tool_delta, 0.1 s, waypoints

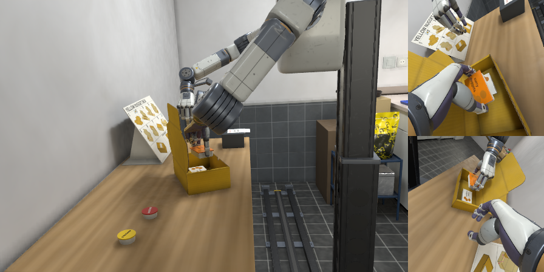R -77 299 1454, 0 100 0, -6 0 -100, 34, tips 15 23 124, 24 72 125, 6 71 125, -10 40 66, -21 39 59. L -34 355 1213, 0 100 0, 41 0 -91, 82, tips 15 2 125, 24 -96 126, 6 -94 125, -10 -42 56, -22 -42 51. Base. Camera 1275, -2 24 97, 100 7 0

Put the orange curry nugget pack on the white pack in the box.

R501499500500500501501t500500500i500500500m500500500r500500500l500500500 L501464500500499513486t500487502i500506501m500507500r500500500l501501501 B500500500
